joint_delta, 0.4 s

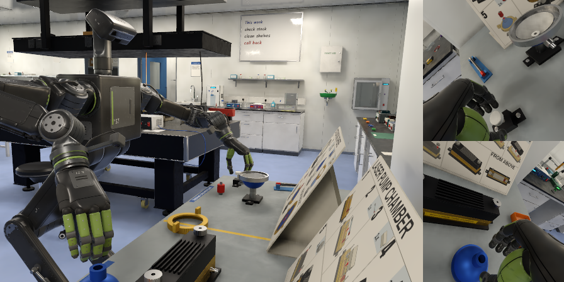R joints 55 102 -69 104 -116 48 -127, 387 -589 98, 1 0 -100, 82 -58 0, 41, tips 15 19 124, 21 75 125, 4 75 125, -12 76 122, -28 78 109. L joints 56 54 -66 117 41 -72 57, 485 202 52, 0 -1 -100, -100 9 0, 36, tips 15 -21 125, 21 -72 125, 4 -72 125, -12 -73 122, -28 -75 109. Torso joints 377. Base. Camera 735 -1071 379, -27 95 -16, 96 28 2

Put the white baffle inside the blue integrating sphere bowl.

R500500500500500500500501t500500500i500500500m500500500r500500500l501500500 L504494498497503490498487t500494500i500510500m500505500r500510500l500510500 B500500500
